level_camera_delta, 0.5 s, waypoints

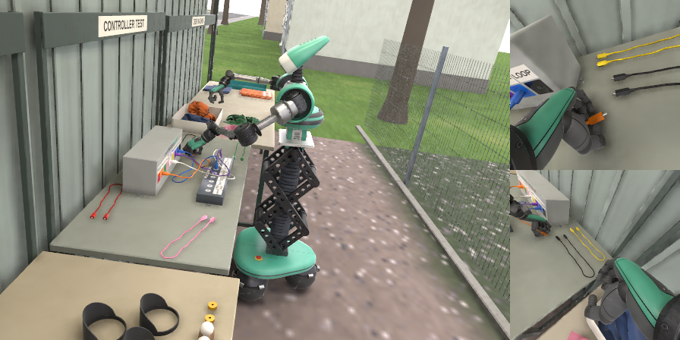R -176 611 2668, 14 96 -26, -89 1 -46, 16, tips 17 25 107, 17 68 108, 6 44 75, -10 41 66, -21 39 60. L -257 826 2227, -9 96 26, 95 1 31, 15, tips 18 -26 106, 18 -68 108, 6 -43 74, -10 -40 66, -21 -39 60. Base. Camera 1646, 5 36 93, 99 -13 0

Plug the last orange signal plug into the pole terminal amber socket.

R500500500500500500499t499500500i500500500m500500501r500500500l500500499 L500505500500500500491t500495500i501508500m500500500r500500500l500500500 B500500500
